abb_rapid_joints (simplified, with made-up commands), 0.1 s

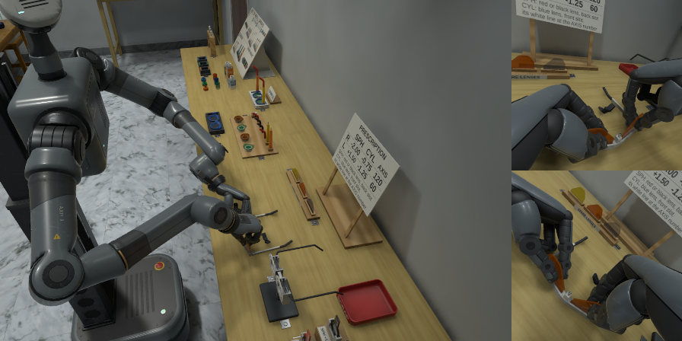R joints -11 65 -15 126 39 -51 29, 472 -310 37, -1 2 -100, 97 22 -1, 0, tips 16 41 123, 24 53 124, 6 53 124, -13 41 58. L joints 47 20 -68 85 -156 28 -87, 471 -231 30, -12 -75 -65, -98 17 -3, 0, tips 17 -40 123, 24 -52 125, 6 -53 124, -13 -42 57. Torso joints 655. Base. Camera 322 -967 868, 21 74 -64, 96 -27 0
T_ROB_R: MoveAbsJ [-11.4,64.6,-15.4,125.5,39.1,-50.6,28.7], v10, fine, tool0;
T_ROB_R: g_MoveTo 0.0;
T_ROB_R: Set_thumb [16.3,40.5,122.5];
T_ROB_R: Set_index [24.0,52.9,124.2];
T_ROB_R: Set_middle [5.6,53.3,123.8];
T_ROB_R: Set_ring [-13.4,41.2,58.4];
T_ROB_L: MoveAbsJ [46.8,20.3,-67.8,84.9,-156.1,27.8,-86.9], v10, fine, tool0;
T_ROB_L: g_MoveTo 0.0;
T_ROB_L: Set_thumb [17.5,-39.9,123.0];
T_ROB_L: Set_index [23.9,-51.7,125.2];
T_ROB_L: Set_middle [5.6,-52.9,124.2];
T_ROB_L: Set_ring [-13.5,-41.9,56.8];
Set_torso [654.8];
Set_base [0.0,0.0,0.0];

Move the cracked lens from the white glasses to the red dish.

T_ROB_R: MoveAbsJ [-10.8,65.2,-14.9,125.7,40.2,-51.1,28.6], v60, fine, tool0;
T_ROB_R: Set_thumb [22.3,74.3,104.5];
T_ROB_R: Set_index [23.0,35.3,116.0];
T_ROB_R: Set_middle [5.6,37.7,114.8];
T_ROB_R: Set_ring [-13.4,42.2,56.4];
T_ROB_L: MoveAbsJ [47.0,19.2,-69.1,82.0,-155.4,27.3,-87.4], v150, fine, tool0;
T_ROB_L: Set_thumb [24.2,-81.5,96.7];
T_ROB_L: Set_index [21.9,-26.6,112.9];
T_ROB_L: Set_middle [5.6,-32.1,111.2];
T_ROB_L: Set_ring [-13.4,-42.0,56.7];
Set_torso [653.9];
Set_base [0.1,0.0,0.0];
